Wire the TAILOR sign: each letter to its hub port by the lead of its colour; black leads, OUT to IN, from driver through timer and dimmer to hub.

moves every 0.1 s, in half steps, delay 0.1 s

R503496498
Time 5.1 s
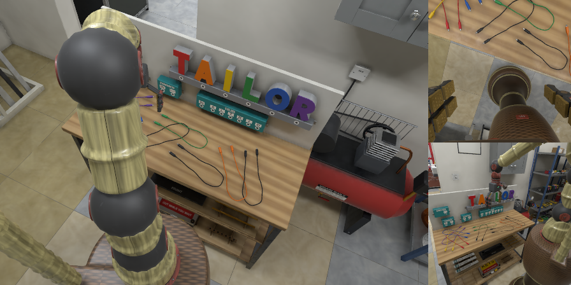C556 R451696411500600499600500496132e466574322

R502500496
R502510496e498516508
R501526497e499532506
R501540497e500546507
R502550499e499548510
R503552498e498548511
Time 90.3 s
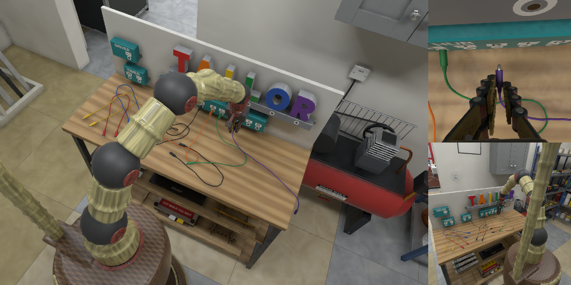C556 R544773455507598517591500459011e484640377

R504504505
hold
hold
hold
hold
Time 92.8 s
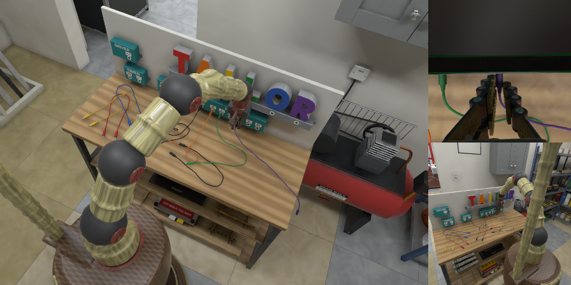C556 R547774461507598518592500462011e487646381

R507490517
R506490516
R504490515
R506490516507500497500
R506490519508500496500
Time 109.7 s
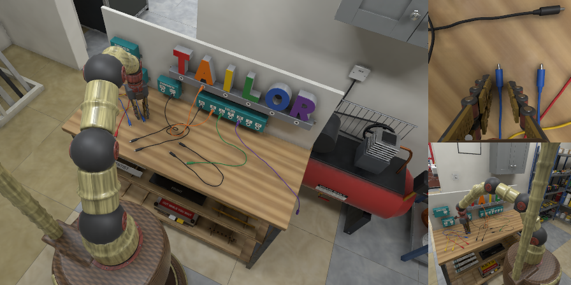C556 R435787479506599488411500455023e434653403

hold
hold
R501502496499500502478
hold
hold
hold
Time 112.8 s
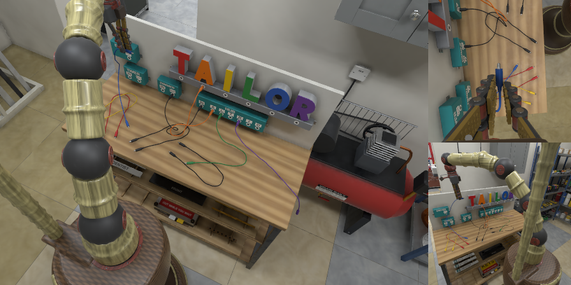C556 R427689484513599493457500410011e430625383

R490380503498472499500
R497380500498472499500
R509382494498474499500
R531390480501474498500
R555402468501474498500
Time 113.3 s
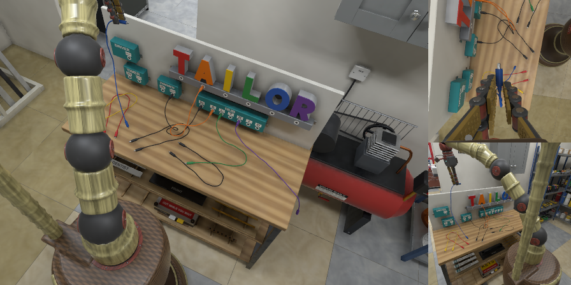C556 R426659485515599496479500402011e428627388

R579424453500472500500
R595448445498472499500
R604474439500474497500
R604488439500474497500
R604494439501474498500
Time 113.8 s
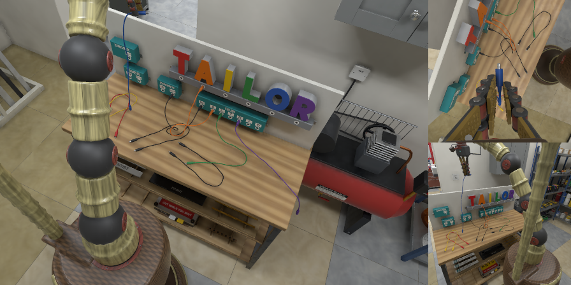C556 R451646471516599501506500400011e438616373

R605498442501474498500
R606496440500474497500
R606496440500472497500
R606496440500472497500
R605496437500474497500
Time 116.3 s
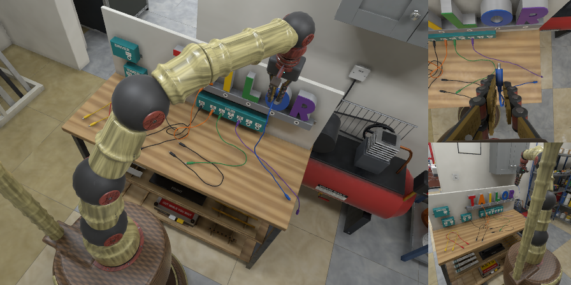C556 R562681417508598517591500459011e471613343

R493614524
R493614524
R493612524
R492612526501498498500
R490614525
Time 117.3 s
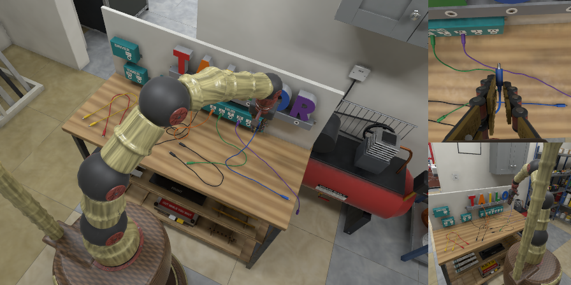C556 R561740430508598517591500459011e482626357

R504608542
R508604547
R515596552
R516590553
R517570549
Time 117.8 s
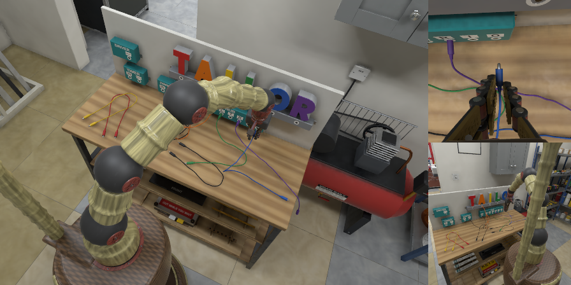C556 R564767442508598517591500459011e493641370

R512550538
R507522522
R501504508
hold
hold
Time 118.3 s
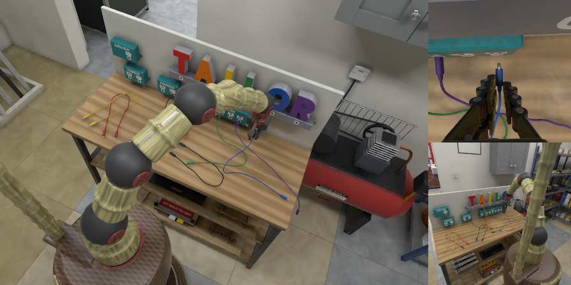C556 R566774447508598518591500459011e496647375

hold
hold
hold
R494494501
R493494500
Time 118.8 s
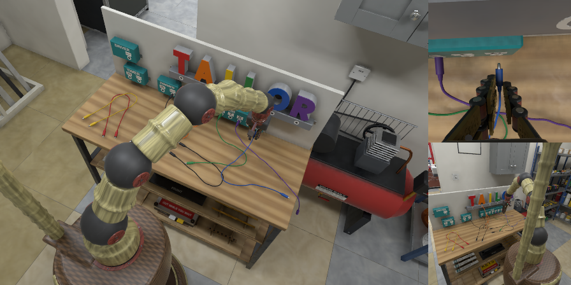C556 R566774447508598518591500459011e497647375

hold
hold
hold
R503496510495498504500
R507496517492496504500
R508496520492498504500
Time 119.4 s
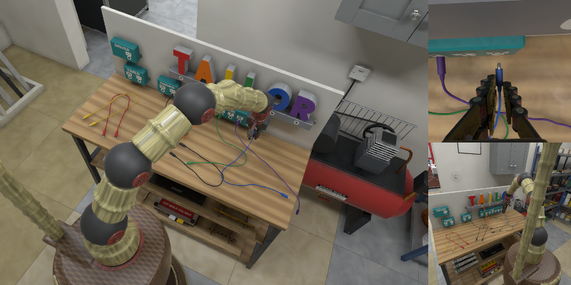C556 R566774448507598517591500460011e497647376

R504496515497500500500
R500492510501500498500
R501490508505500496500
R504492508508500496500
R504492508508500496500
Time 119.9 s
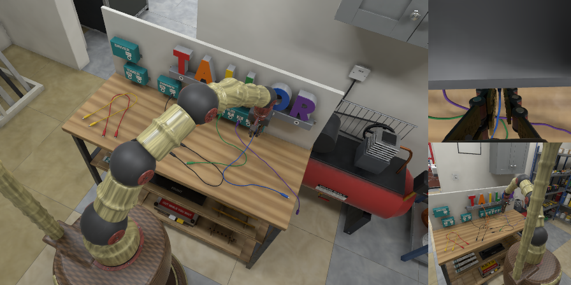C556 R568774452506599514592500461011e499651379

R505488511
R506486516
R507488517
R507488517505500496500
R506490516
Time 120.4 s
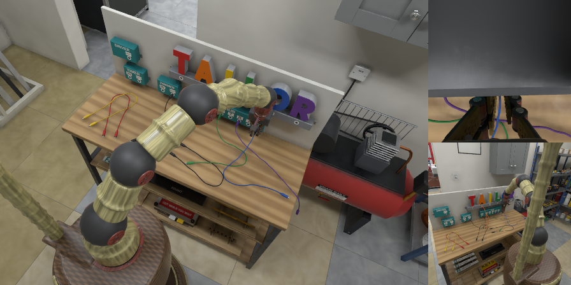C556 R568774453506599515592500461011e499651379

R506490516508500496500
R506490519
R508488520
hold
R506490519
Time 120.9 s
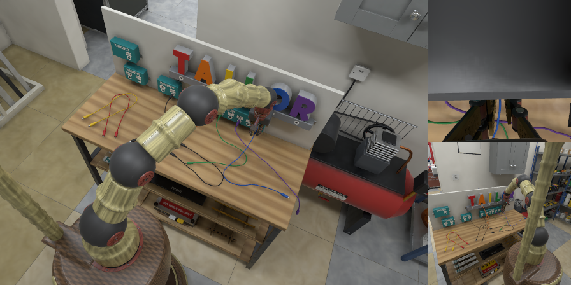C556 R568774453506599516592501461011e499652380

hold
hold
R501490508509500494500
R497490500513500492511
R497490498
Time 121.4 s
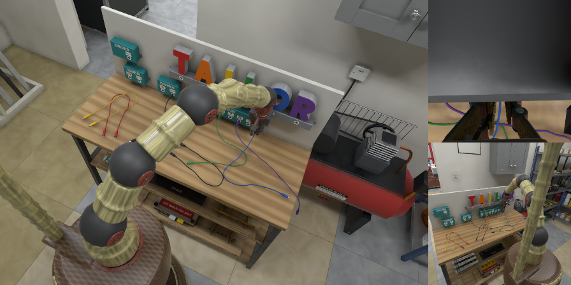C556 R568774453507598518592500461011e499651379

hold
R497490500
hold
hold
R497492493500500500525
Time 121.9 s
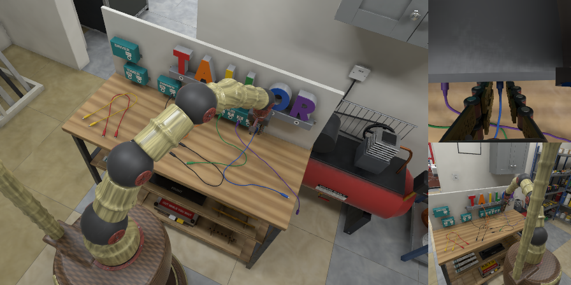C556 R568773454510597521592500461022e497649377

R497476483
R499460467500502500500
R509450438500516500500
R519456411499532502500
R530468394497548500500
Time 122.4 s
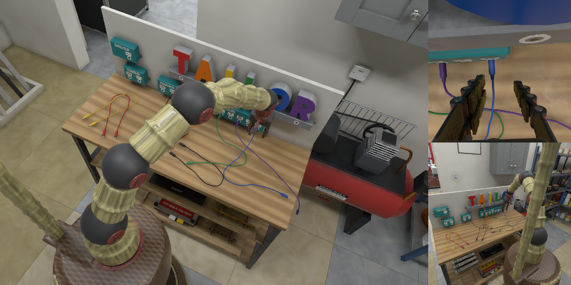C556 R570765442512597520587500451047e495641369

R535480390496560502500
R537486392495566504500
R537486392497568505500
R538488390497570505500
R538488390498568503500
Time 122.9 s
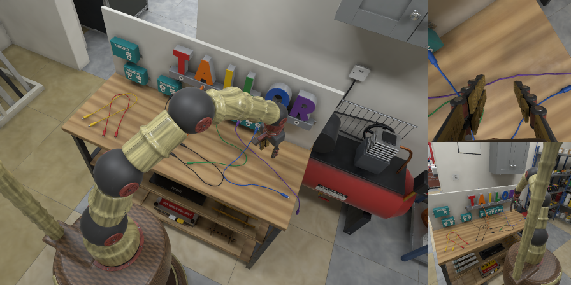C556 R579762418516598511554501416047e495636360

R535494395498566503500
R531502404498560503500
R523516428496544502500
R512528455496528502500
R504522481
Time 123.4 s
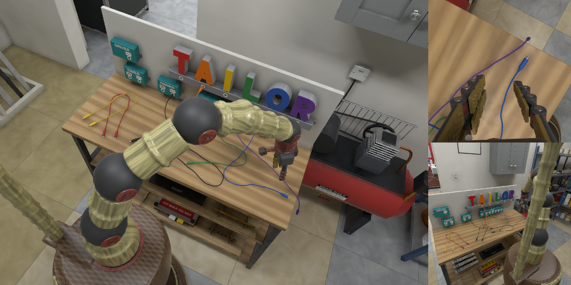C556 R587764394516599501506500400047e499636353

R500508493500504500500
hold
hold
R496496499
hold
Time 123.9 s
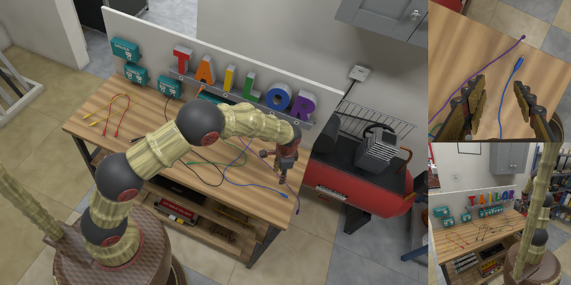C556 R588766393516599501504500400047e500637352

hold
hold
R496496499
hold
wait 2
R503504492500512500500
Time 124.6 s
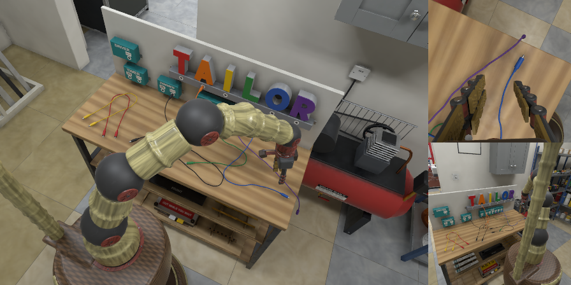C556 R587766393516599501504500400047e500637353

R509512484500528500500
R514524473500542503500
R516528470500552503500
R516530470500554503500
R515528472502552501500
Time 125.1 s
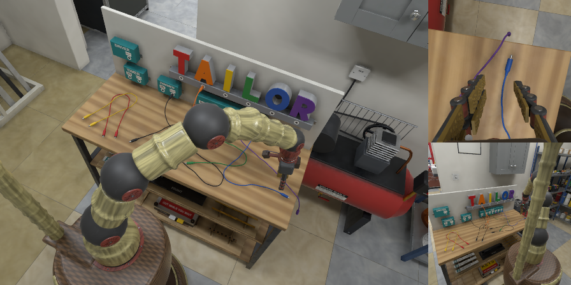C556 R591771388514599496473500404047e504640353

R512528476502538501500
R507526483500524500500
R502516490500510500500
hold
R498496499
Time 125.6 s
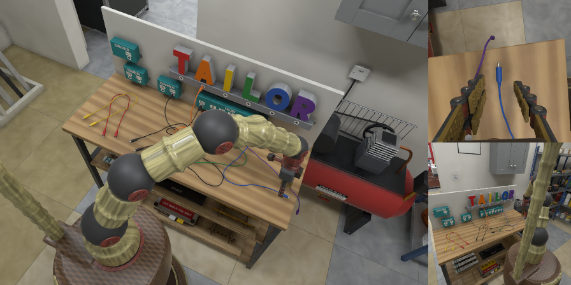C556 R594778384511599493451499413047e509646353

hold
hold
R498514499500502500476
R498530499
R496542499500502500500
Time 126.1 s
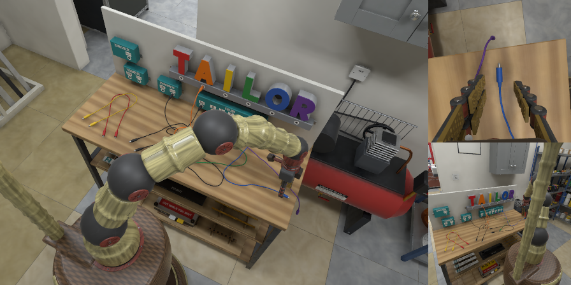C556 R593780384511599493450500413047e510646353

R497534500
R497522500
R497510498
R495504497500500500462
hold
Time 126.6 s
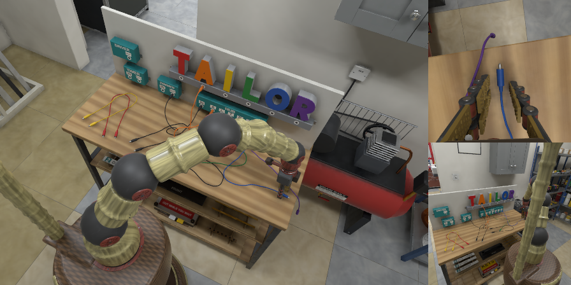C556 R594787385511599494450500414023e512650355

hold
hold
hold
hold
hold
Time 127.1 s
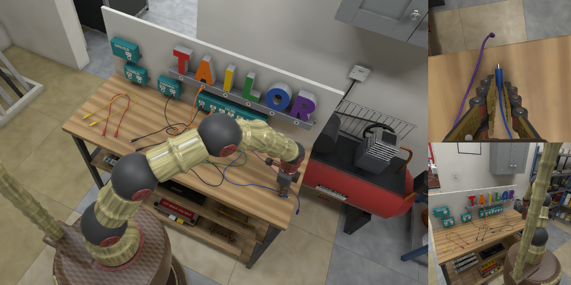C556 R594787385511599494450500414011e512650355

hold
R497474498
R497446498500498500500
R498410503500482497500
R490396510498464499500
R484392530498446499500
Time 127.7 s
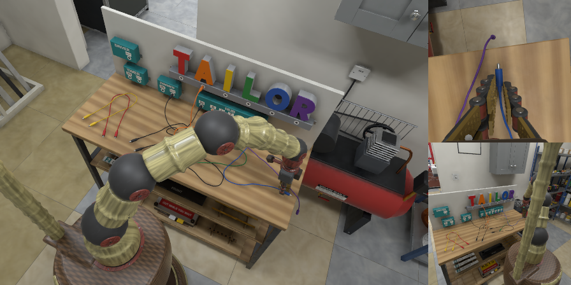C556 R593776385513599494457500410011e506642352

R475404546500436500500
R467422565498430499500
R460436577498428499500
R455450588500428500500
R456454591501428498500
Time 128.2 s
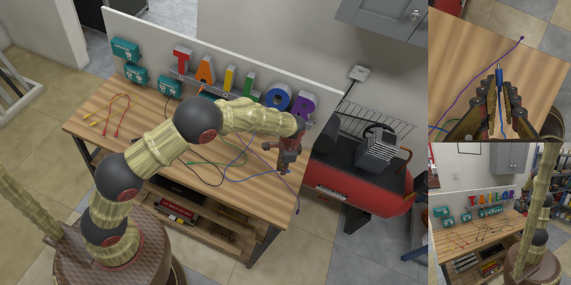C556 R587757397515599500507499400011e497634353

R454458590501428498500
R453458591503428500500
R456460594503428500500
R463462594503430500500
R475468595503432500500
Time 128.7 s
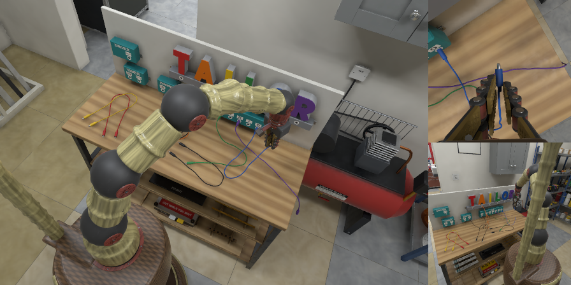C556 R576747421513599510564500423011e491631358

R488474594503438500500
R501486579503458500500
R511490561501478498500
R508494530
R502494511
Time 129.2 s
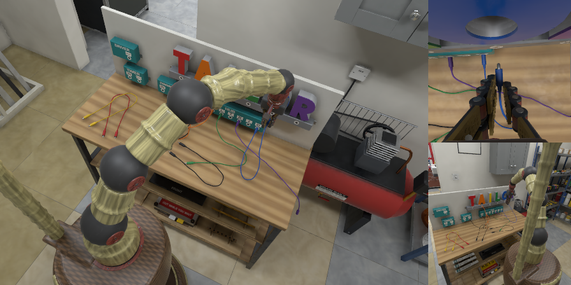C556 R575742442507599515591500458011e494636367

hold
hold
hold
hold
hold
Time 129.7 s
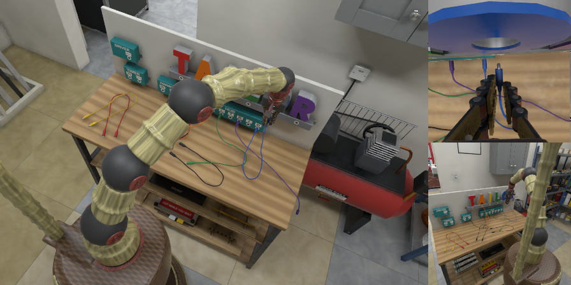C556 R575742444508598516591500459011e494637368

R500496497
hold
hold
hold
R499494509500498500500
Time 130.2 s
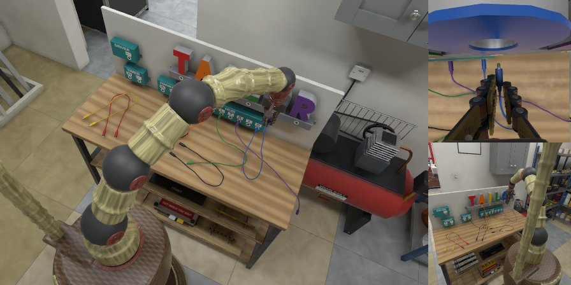C556 R576742444507598516591500458011e495637368

R501494516499498502500
R502494518499498502500
R504496515
R502492511
R501492506
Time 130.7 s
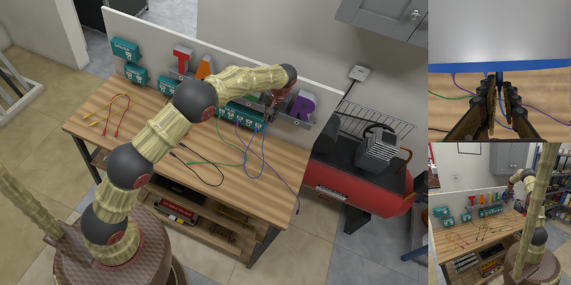C556 R577742447506599515592501460011e496640371

R501492508
R503490510
R505490513504500498500
R506490516
R507490517
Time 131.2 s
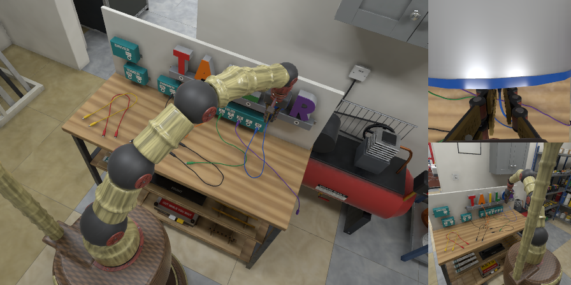C556 R577741448505599514591501460011e498641372

R506490519
R506490519
R505490518506500495500
hold
R505490521
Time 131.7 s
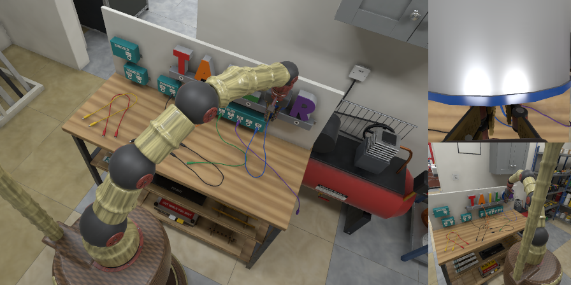C556 R578741449506599514591500459011e498642373

hold
hold
hold
hold
R498492506511500495500
R496492499513500495511
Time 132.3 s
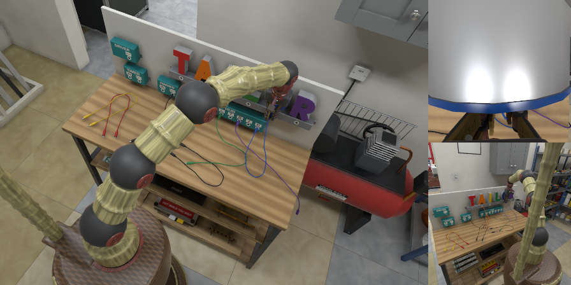C556 R578741450506599514592500460011e498643374

R496492499511500495500
hold
hold
hold
hold
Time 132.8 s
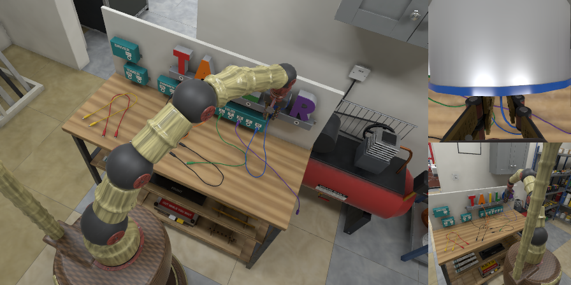C556 R577741451508598520592500460022e496639371

R497492490
R494480481
R492466463
R498468433500508500500
R506482409499518502500
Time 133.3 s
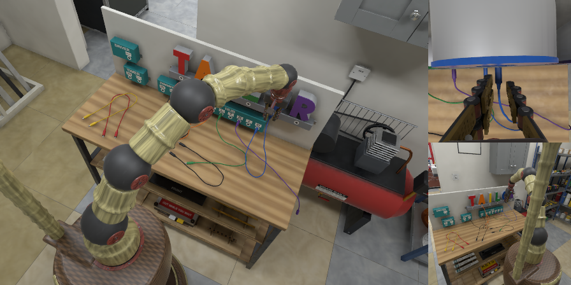C556 R577737445509598520591500459022e493634365

R514506400496538502500
R519520411495556504500
R525532427495566504500
R530536440495568504500
R532536447495568504500
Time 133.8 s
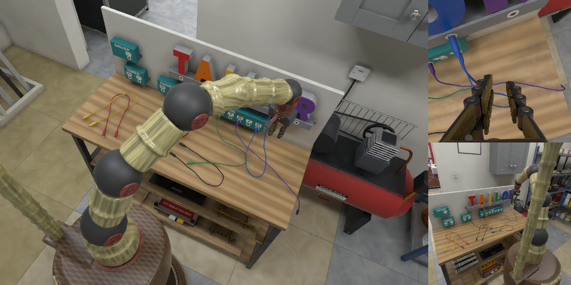C556 R582741423513598513567501426022e494632359

R532536447495568507500
R532536444497568505500
R532534444498568506500
R529536445498566506500
R532536444499566504500
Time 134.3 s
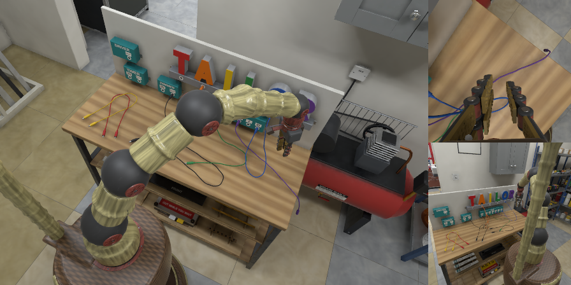C556 R590750411512599503520500402022e500637359

R531538446499568504500
R531538446501568506500
R531540449503568507500
R530544450504566505510
R524548458502564504500
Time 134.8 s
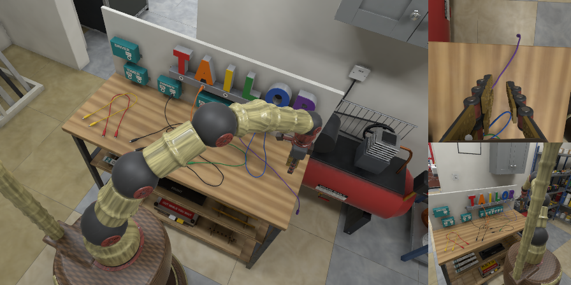C556 R600762397506600497456500410022e512646356

R519550467503558502500
R512548479502544501500
R508542489502528501500
R502526497500514500500
hold
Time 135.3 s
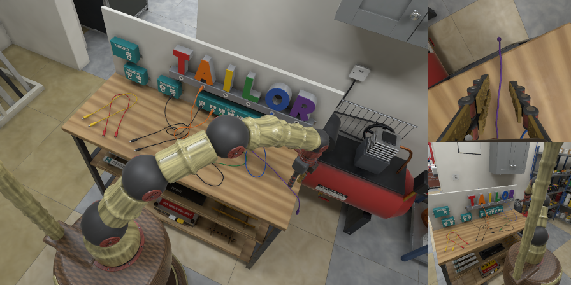C556 R604773391502600497426499433032e518653355

R497494500501500498500
R496494499
hold
R498504496500502500488
R497518493502504501500
